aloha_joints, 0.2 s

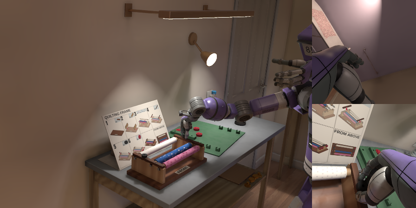R joints 79 9 -41 54 4 -114 95, 609 -213 122, 0 0 -100, 14 -99 0, 24, tips 15 28 124, 24 66 125, 6 66 125, -10 43 56. L joints 34 123 24 132 -112 69 1, 407 301 589, 96 -27 0, -26 -93 28, 96, tips 15 12 123, 21 -106 124, 4 -106 125, -13 -107 122. Torso joints 516. Base. Camera 917 1402 805, -9 -95 -30, -100 8 4
[0.586, 2.150, 0.411, 2.307, -1.958, 1.206, 0.017, 1.00, 0.015, 0.012, 0.123, 0.021, -0.106, 0.124, 0.004, -0.106, 0.125, -0.013, -0.107, 0.122, 1.371, 0.156, -0.720, 0.937, 0.068, -1.986, 1.659, 0.25, 0.015, 0.028, 0.124, 0.024, 0.066, 0.125, 0.006, 0.066, 0.125, -0.010, 0.043, 0.056, 0.516, 0.000, 0.000, 0.000]

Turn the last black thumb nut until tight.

[0.586, 2.151, 0.411, 2.307, -1.957, 1.206, 0.017, 1.00, 0.015, 0.012, 0.123, 0.021, -0.106, 0.124, 0.004, -0.106, 0.125, -0.013, -0.107, 0.122, 1.371, 0.156, -0.720, 0.938, 0.068, -1.986, 1.659, 0.28, 0.015, 0.026, 0.124, 0.024, 0.067, 0.125, 0.006, 0.068, 0.125, -0.010, 0.043, 0.055, 0.516, 0.000, 0.000, 0.000]
